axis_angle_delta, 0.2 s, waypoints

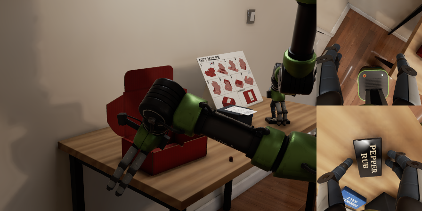R 69 -776 17, -10 0 -99, -24 97 2, 79, tips 0 -48 145, 12 50 147, -12 45 146. L 500 88 122, 46 -5 -89, -10 -99 0, 126, tips 0 76 146, 12 -74 147, -12 -74 147. Base. Camera 273 820 501, 20 -94 -27, -98 -21 1

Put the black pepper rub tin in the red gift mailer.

right position: 0.0 0.1 -0.4; rotation: 0.94 0.34 -0.01 0.2; gripper: 6.1; thumb: 0.0 0.5 0.0; index: 0.0 -0.4 0.0; middle: 0.0 -0.5 0.0
left position: 0.0 0.0 0.0; thumb: 0.0 0.0 0.0; index: 0.0 0.0 0.0
base: 0.0 0.0 0.0
